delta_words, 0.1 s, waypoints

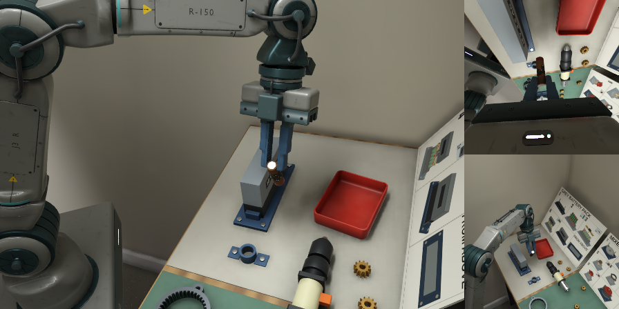R 13 438 504, -16 93 -34, 88 -2 -47, 17. Camera 604, -8 63 77, 99 13 0

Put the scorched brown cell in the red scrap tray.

R right 100 away 22 tipaway 14 cw 3 tipright 7 close 6
